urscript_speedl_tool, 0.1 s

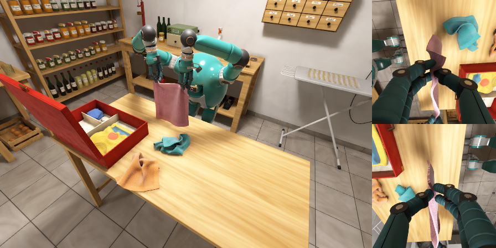R -143 434 926, 13 99 -7, 51 -1 86, 0, tips 0 -8 147, 12 7 147, -12 9 148. L 13 424 828, -3 100 1, -60 -1 -80, 0, tips 0 5 145, 12 -4 147, -12 -3 147. Base. Camera 714, 3 63 78, 100 -5 0

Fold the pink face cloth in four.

speedl(in_tool([0.000, -0.008, -0.021, -0.02, 0.32, 0.00]), a=5) # right
rq_move(254) # right
set_thumb([0.000, 0.000, 0.000]) # right
set_index([0.000, 0.000, 0.000]) # right
set_middle([0.000, 0.000, 0.000]) # right
speedl(in_tool([0.010, 0.003, 0.020, 0.05, 0.06, -0.25]), a=5) # left
rq_move(255) # left
set_thumb([0.000, 0.000, 0.000]) # left
set_index([0.000, 0.000, 0.000]) # left
set_middle([0.000, 0.000, 0.000]) # left
set_base([0.000, 0.000, 0.00])
